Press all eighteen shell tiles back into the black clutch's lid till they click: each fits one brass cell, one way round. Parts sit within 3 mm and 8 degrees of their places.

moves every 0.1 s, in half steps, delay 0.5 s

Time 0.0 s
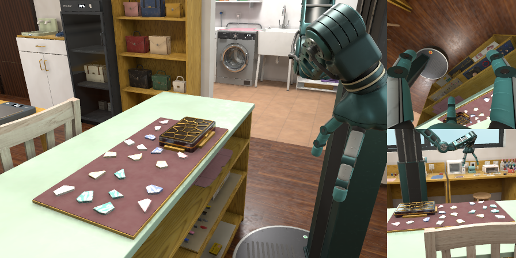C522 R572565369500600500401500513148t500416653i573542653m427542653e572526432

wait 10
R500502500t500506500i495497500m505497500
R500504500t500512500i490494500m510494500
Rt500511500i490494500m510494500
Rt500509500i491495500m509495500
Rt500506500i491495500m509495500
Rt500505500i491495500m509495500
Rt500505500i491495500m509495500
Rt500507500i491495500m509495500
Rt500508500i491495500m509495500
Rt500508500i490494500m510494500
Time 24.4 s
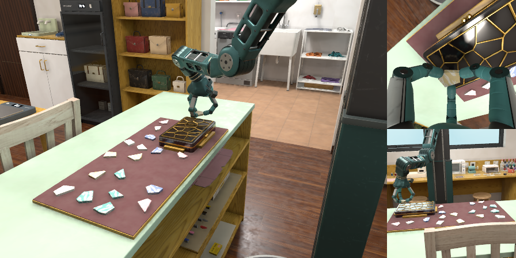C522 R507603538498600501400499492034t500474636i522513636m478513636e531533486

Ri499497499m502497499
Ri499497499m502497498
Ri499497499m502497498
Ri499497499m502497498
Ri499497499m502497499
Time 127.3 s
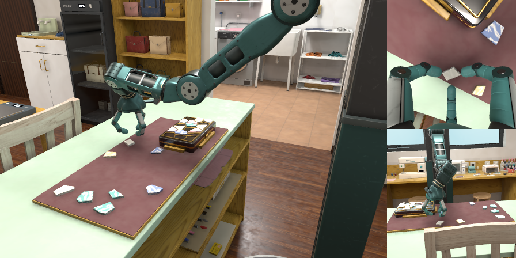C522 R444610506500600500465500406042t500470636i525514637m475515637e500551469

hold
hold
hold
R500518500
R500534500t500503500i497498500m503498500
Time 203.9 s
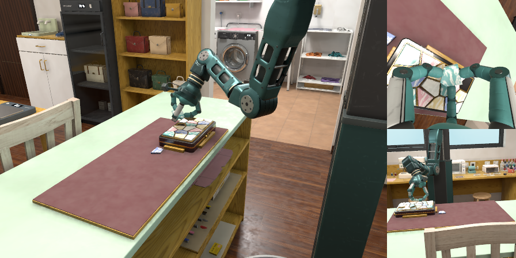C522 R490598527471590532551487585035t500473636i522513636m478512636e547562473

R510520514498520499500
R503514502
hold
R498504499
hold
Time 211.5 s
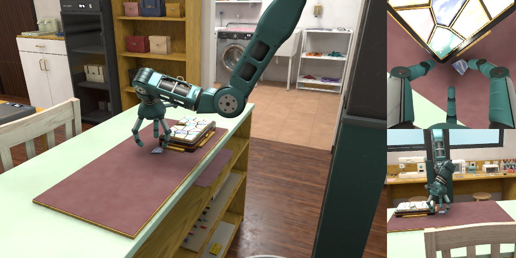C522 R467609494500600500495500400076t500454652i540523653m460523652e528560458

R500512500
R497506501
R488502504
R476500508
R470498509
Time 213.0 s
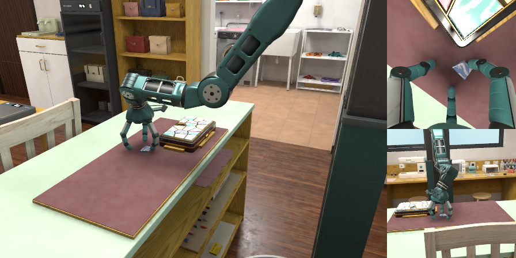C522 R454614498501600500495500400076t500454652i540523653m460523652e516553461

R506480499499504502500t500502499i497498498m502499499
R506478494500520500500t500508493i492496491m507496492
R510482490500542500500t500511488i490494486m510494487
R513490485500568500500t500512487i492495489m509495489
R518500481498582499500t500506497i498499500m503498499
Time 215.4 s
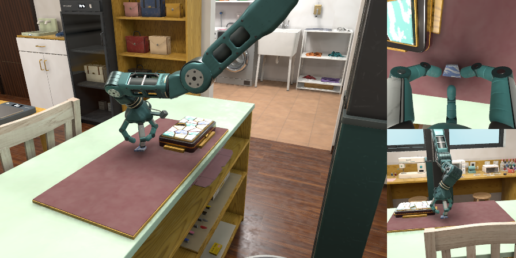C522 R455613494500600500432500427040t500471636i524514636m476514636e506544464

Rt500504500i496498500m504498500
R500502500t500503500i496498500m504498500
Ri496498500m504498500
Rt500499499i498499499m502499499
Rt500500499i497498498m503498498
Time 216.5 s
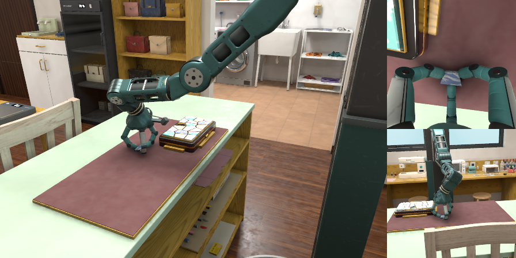C522 R455619494499600500433499426030t500476636i520512636m480512636e505543464

R511454505511522534500
R514466505515526546500i498498499
R515470506515530553500i498498499
R518468510507546561500i499498499
R523466516496564567500i499498499
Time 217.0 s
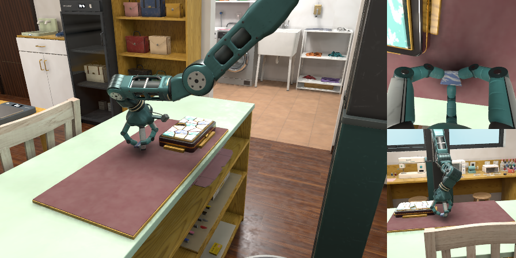C522 R455613494494600502430497429030t500476636i520512636m480511635e511549462

R526468522480574561500i499498499
R526472525465576556500i499498499
R526480525455578549500i499498499
R528484526448578542500i499498499
R527488528441576537500i499498499
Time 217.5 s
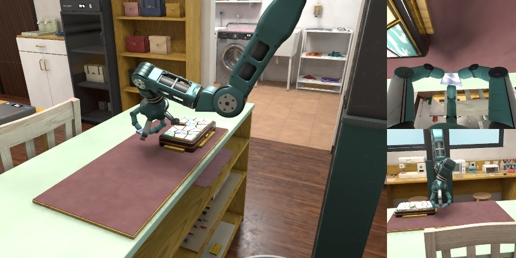C522 R458602497452585522418466455030t500476636i520512636m480511635e535563456

R527490528439576533500i499498499m501498500
R525492527438578531500i499498499m501498500
R525496527437578525500i499498499m501498499
R525500527436578517500i499498499m501498499
R523500527434580508500i499498499m501498499
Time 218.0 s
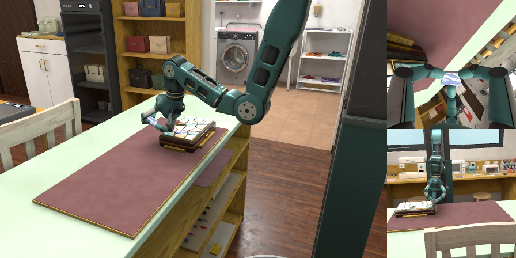C522 R466595504437569536440428534030t500476636i520512636m480511635e545565458

R521500526435580497500i499497499m501498499
R519502525437580486500t500502499i499497499m501498499
R518504524441582477500i499497499m501498499
R519504525445582470500i499497499m501498499
R519506525453586473500i499497499m501498499
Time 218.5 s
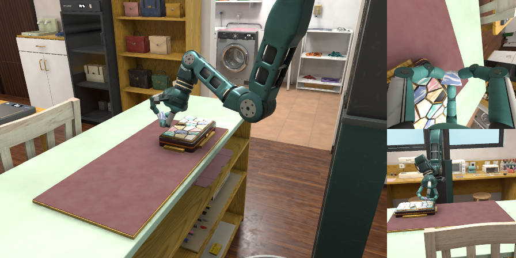C522 R472594511447576538500455590030t500476636i520512636m480511636e548565462

R522508525462594477500i499497499m501498499
R525510524477598484500i499497499m500498499
R526512525488602492500i499497499m500498499
R528516523497604498500i499497499m501498499
R528520523500602500500i499497499m501498499
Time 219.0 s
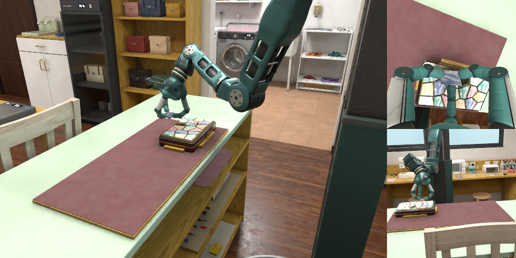C522 R479595518486598512573502568030t500476635i520512636m480511636e540560475

R521522519503582499500i499497499m501498499
R514522515503558499500i499497499m501497499
R507520507503532499500i499497499m501498499
R503516502i499497499m501498499
R501510498i499497499m501498499
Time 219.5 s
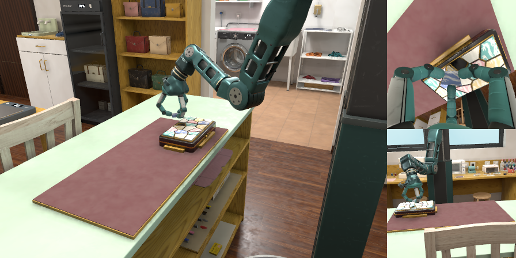C522 R487599525500600499598500479030t500476635i520512636m480512636e544562471

R501504498i499497499m501498500
Ri499497499m501498500
Ri499497499m501498500
Ri499497499m501497499
Ri499497499m501497499
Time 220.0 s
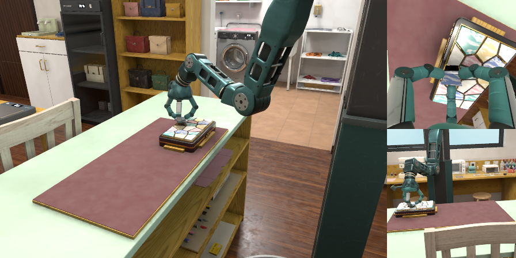C522 R489604527499600500583501444030t500476635i520512636m480512635e545563468

R500500500498500499500i499497499m501497499
Ri499497499m501497499
Ri499497499m501497499
R501504498500506500500i499497499m501497499
R501510498500512500500i499497499m501497499
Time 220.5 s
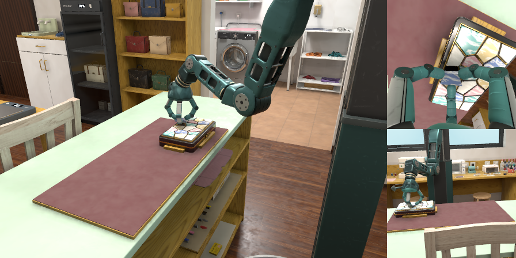C522 R490605527500600500583501445030t500476635i520512636m480512636e545563468

R501512498i499497499m501497499
R500510500500504500500t500501500i499498499m501498499
R500506500i500499500m500499500
R500504500t500499500
Ri501501500m499501500
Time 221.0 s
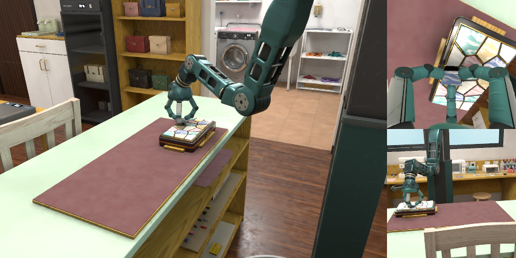C522 R490605527500600500581500442030t500476635i520512636m480512636e545564468

Rt500498500i502501500m498501500
R500494500t500497500i503502500m497502500
R500488500t500502501i499499501m501499501
R499488497t500509501i493496501m507496501
R499492494t500513500i490494500m510494500
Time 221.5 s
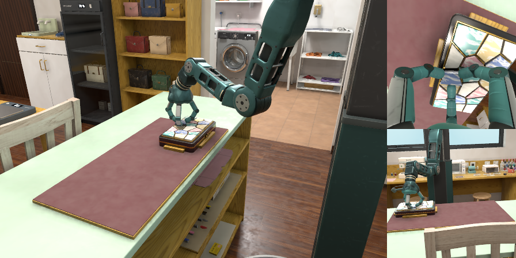C522 R490607527500600499580500439031t500475636i520512636m480512636e546564467

R499498494t500508500i492496500m507496499
Rt500501499i497498498m503498498
R500502500t500498500i499499500m501499500
R500504500t500503500i497498500m503498500
hold
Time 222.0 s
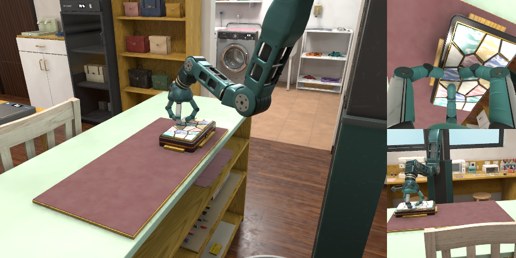C522 R490605527500600500580500440026t500479637i519511637m481511637e545564467

R500502500t500500499i499500500m501500500
R499502502t500502499i496498498m504498498
R500504500t500501500i499500500m501500500
Rt500503499i497498498m503498498
R500504500t500501501i501501501m499501501
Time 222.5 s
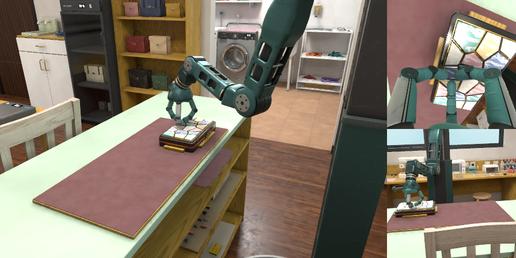C522 R490606526500600500580500440012t500485636i512507636m488507636e546564467

R500510500t500500501
R502516497
R505520496
R506526494
R506528494
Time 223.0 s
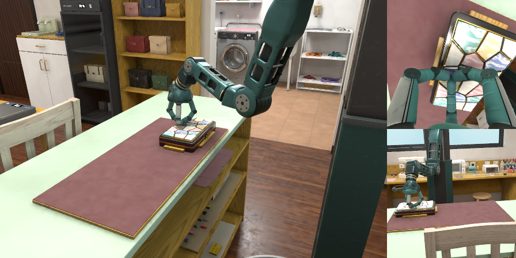C522 R490607526500600500580500440006t500488635i509505635m491505635e546564467

Ri501501502
Rt500499501i500500501m500500501
Rt500501500i498499500m502499500
hold
R502508497t500500501i499500501m501500501
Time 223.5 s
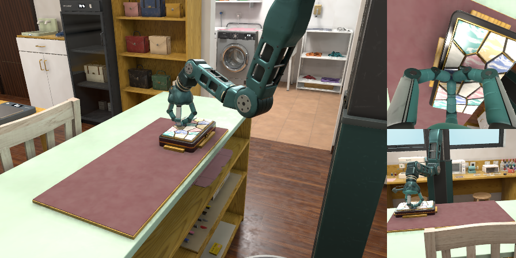C522 R489608526499600501580502439007t500488635i510506635m490506635e546564466

R501486498498500499500t500498502i502501502m498501502
R499466502503500502500t500491503i510506503m491505503
R500452500506500506500t500495502i505503502m495503502
R502446497512500511500t500494501i506504501m494504501
R504442498518500517500t500492500i508504500m492505500
R501450498519500518500t500487500i512507500m487507500
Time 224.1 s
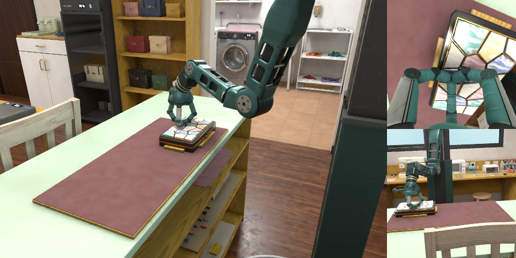C522 R490608526499600500580501439004t500489634i508505634m492505634e546564466

R501462498518500517500t500485504i515509506m485509506
R501476498513500513500t500485511i513508512m487508512
R500486500509500508500t500487514i512507514m488507514
Ri507504509m493504509
Rt500496504
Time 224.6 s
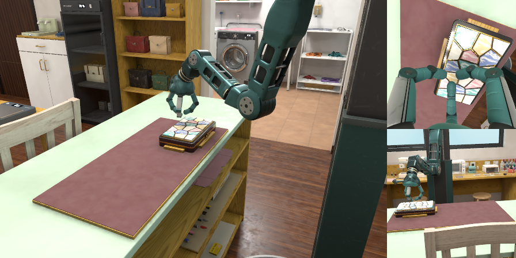C522 R490594526489599511579515440027t500477637i519511636m481511636e550566462

hold
hold
hold
hold
hold
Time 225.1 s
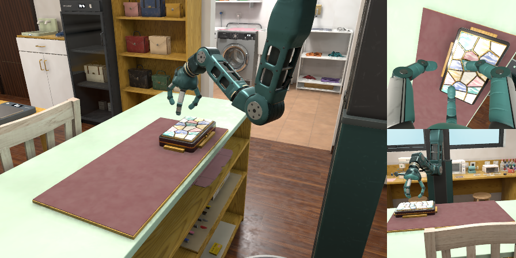C522 R490589526481596520577527442069t500457651i537521651m463522651e553566459

hold
hold
hold
hold
hold
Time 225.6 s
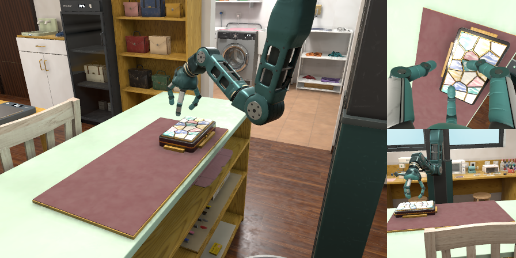C522 R490590526481596520577527442070t500457651i537522651m463522651e553566459

hold
hold
hold
hold
hold
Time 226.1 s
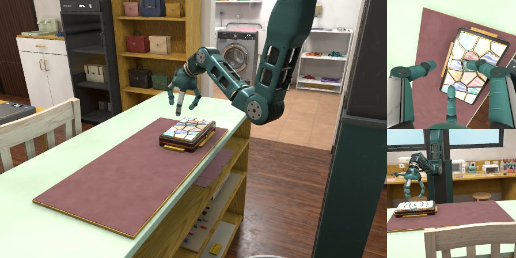C522 R490590526481596520577527442070t500457651i537522651m463522651e553566459

done
